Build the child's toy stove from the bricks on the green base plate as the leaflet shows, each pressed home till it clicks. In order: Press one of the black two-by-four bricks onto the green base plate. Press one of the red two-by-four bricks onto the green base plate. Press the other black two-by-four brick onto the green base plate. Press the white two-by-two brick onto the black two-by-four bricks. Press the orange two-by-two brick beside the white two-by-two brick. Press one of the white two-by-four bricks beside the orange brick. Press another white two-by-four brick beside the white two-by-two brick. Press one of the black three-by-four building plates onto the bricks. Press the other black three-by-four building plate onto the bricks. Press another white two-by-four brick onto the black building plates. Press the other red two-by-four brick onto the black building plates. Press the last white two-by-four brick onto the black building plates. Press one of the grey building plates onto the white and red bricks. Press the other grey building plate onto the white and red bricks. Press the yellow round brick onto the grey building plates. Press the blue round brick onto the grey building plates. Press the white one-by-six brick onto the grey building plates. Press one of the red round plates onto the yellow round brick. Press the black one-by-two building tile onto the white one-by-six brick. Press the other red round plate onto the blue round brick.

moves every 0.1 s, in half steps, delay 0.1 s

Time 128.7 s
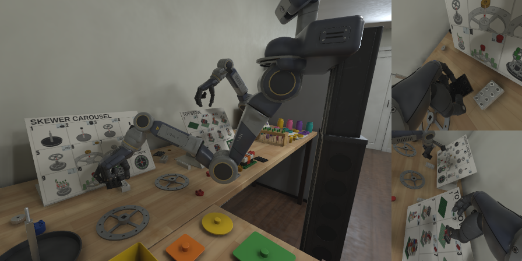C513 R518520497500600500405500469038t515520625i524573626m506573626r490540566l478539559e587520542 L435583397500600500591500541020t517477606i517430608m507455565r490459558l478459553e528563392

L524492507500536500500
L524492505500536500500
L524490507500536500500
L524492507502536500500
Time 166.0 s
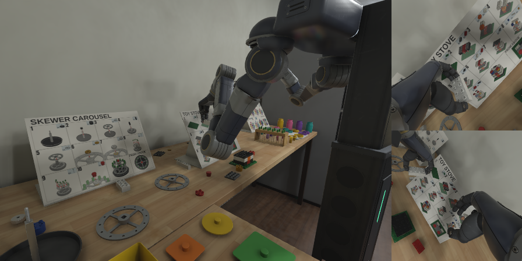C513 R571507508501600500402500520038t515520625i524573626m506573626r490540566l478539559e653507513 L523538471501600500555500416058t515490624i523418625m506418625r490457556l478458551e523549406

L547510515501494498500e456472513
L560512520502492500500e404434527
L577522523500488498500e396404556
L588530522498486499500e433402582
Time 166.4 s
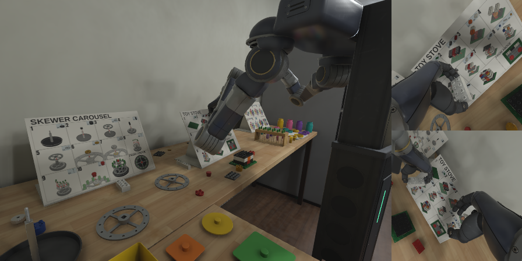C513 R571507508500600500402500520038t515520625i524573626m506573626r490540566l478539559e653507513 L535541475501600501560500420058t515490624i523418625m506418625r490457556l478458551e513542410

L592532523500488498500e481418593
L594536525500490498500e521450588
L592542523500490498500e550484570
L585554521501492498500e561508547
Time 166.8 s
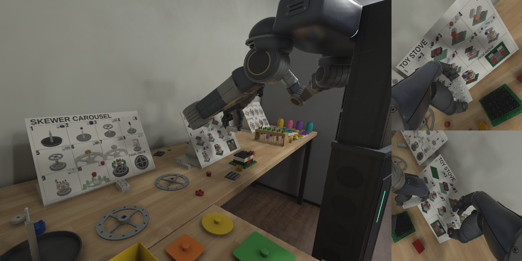C513 R570507508501600500402501520038t515520625i524573626m506573626r490540566l478539559e653507513 L555548481501600500567499426058t515490624i523418625m506418625r490457556l478458551e507525430

L574566517502494500500e558522529
L558574511e546526512
L539578507t501466493m500517496e530526497
L521568503501500498500e516522490
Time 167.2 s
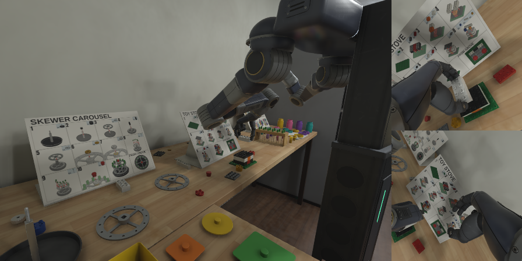C513 R571507508500600500402500520038t515520625i524573626m506573626r490540566l478539559e653507513 L572563485501600500571499429058t515490624i523418625m506418625r490457556l478458551e520529437

L508550500e507516488
L501528498
hold
L500500498500498500500
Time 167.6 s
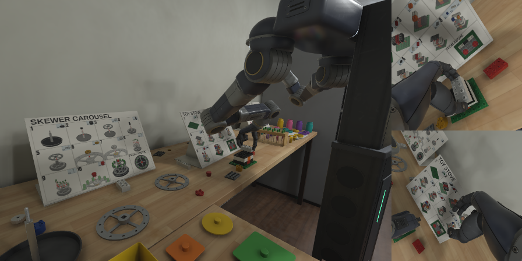C513 R571507508500600500402500520038t515520625i524573626m506573626r490540566l478539559e653507513 L575575486502600500571499429058t514490624i523418625m506418625r490457556l478458551e522533435

hold
hold
hold
hold
L499498496
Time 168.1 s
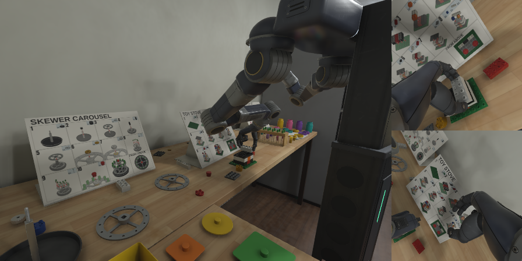C513 R571507508500600500402500520038t515520625i524573626m506573626r490540566l478539559e653507513 L575575486502600500571499430058t514490624i523418625m506418625r490457556l478458551e522533435

hold
hold
L499500496
L497506497500500502500
L497510497
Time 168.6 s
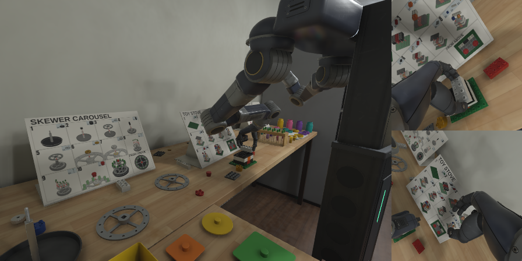C513 R571507508500600500402500520038t515520625i524573626m506573626r490540566l478539559e653507513 L575575486502600500571499430058t514490624i523418625m506418625r490457556l478458551e522533435

L499508496
L499504496
L500502498
L500504498
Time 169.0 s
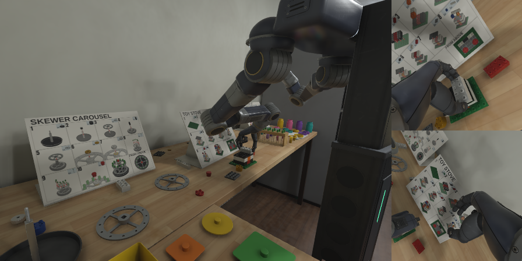C513 R571507508500600500402500520038t515520625i524573626m506573626r490540566l478539559e653507513 L574577485501600500571499430058t514490624i523418625m506418625r490457556l478458551e522533434

L501508498
L500512498
L500516498
L501520496
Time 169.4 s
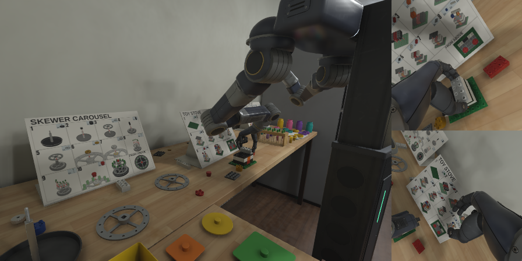C513 R571507508500600500402500520038t515520625i524573626m506573626r490540566l478539559e653507513 L574577486501600501572500430058t514491624i523418625m506418625r490457556l478458551e522534434

L501526496t504465493
L501528496498500500500
L501524496
hold
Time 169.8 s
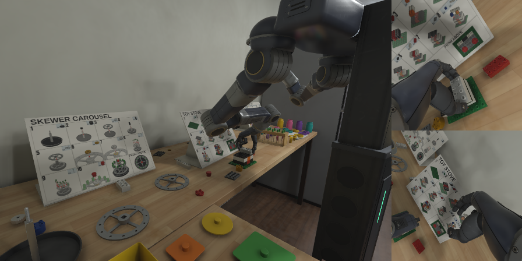C513 R571507508500600500402500520038t515520625i524573626m506573626r490540566l478539559e653507513 L574579486501600501572500430058t514491624i523419625m506419624r490457556l478458551e523534433

hold
L499510496
L499502496500500502500t503473496i500512499m500512498
L499502496t500491500i500504500m500504500
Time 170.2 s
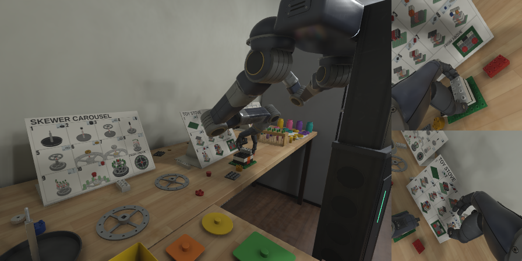C513 R571507508500600500402500520038t515520625i524573626m506573626r490540566l478539559e653507513 L574579486501600501572500430058t514491624i523419625m506419625r490457556l478458551e523534433

L500502498t500501500i500499500m500499500
Lt500502500i499498500m500498500
Lt500502500i499496500m500497500
Lt500503500i500496500m500496500
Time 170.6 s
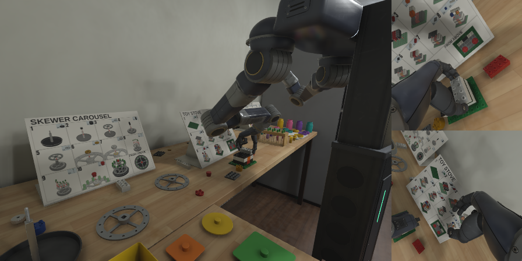C513 R571507508500600500402500520038t515520625i524573626m506573626r490540566l478539559e653507513 L574579486500600501572501430063t514494624i523417625m506417625r490457556l478458551e523534434

Lt500505500i500495500m500494500r500502504l500502503
Lt501502500i501496500m500496500r500501504
Lt501500500r500502507l501502506
Ll500500504
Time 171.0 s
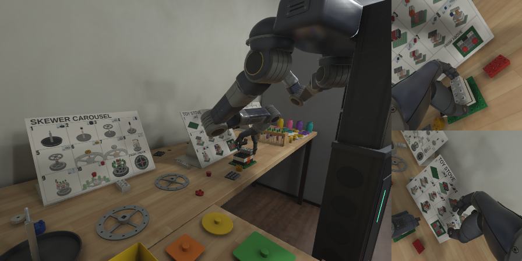C513 R571507508500600500402500520038t515520625i524573626m506573626r490540566l478539559e653507513 L574579486500600501572501430072t514498624i523411625m506411625r490458559l478460553e523534434

L500496498r500500504l500500502
L500482498t500499500r500500502l500500502e496490507
L500468498500502500500t500501500i500498500m500497500r500500502e495486512
L502464500500506500500e492486510
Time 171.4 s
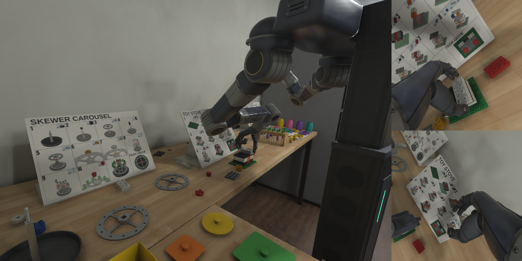C513 R571507508500600500402500520038t515520625i524573626m506573626r490540566l478539559e653507513 L574576486500600501571501430071t515496624i524411625m506411625r490459564l478460557e523534434

L503466503500514500500r500500502l500500501e490484511
L506472509500522500500e483482508
L507478513500528500500e481480505
L510486514500534500500l501500501e478480501
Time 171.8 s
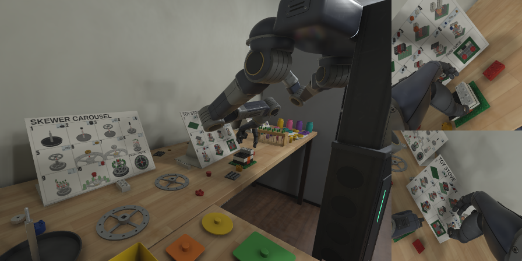C513 R571507508500600500402500520038t515520625i524573626m506573626r490540566l478539559e653507513 L575570487500600501562501421074t515497624i524409625m506408625r490459566l478460559e520530436

L510492516500536500500e477482499
L511494518500536500500l501501501e477482499
L512496518500536500500e477484497
L512500518500536500500e479484497
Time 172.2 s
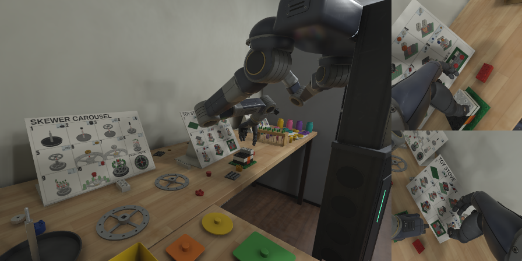C513 R571507508500600500402500520038t515520625i524573626m506573626r490540566l478539559e653507513 L577568492500600501538501407074t515498624i524409625m506408625r490459566l479461560e516526437

L511504518500536498500e478484495
L511506518500536498500
L511506518502536500500
L513508520502536500500
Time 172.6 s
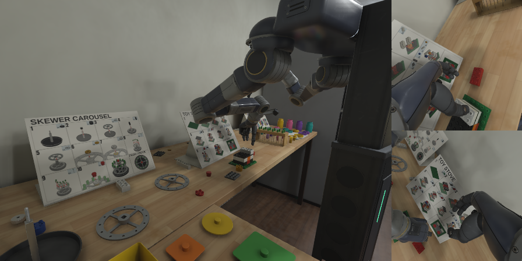C513 R571507508500600500402500520038t515520625i524573626m506573626r490540566l478539559e653507513 L580569496500600500510500401074t515498624i524409625m506408625r490459566l479461560e511522436

L513510520500534500500
L511510520500534500500e489480505
L511512520500536500500e489480505
L513516520502536500500e493484506
